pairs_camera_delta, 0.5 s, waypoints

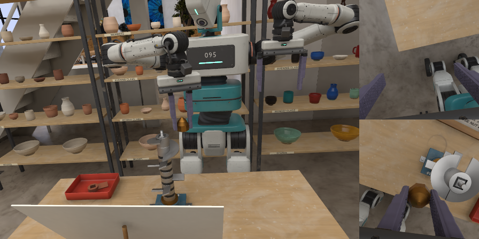R 10 18 785, 8 93 36, -98 13 -12, 39. L 366 -119 880, 8 93 35, -99 3 16, 128. Base. Camera 587, -8 -93 -35

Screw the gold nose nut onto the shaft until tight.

R: position x=-64 y=-17 z=-47 rotation rx=-1.4 ry=-13.3 rz=-5.0 grip=-9 | L: position x=-1 y=+0 z=+0 | base forward=+0 left=+0 turn_left=+0.0
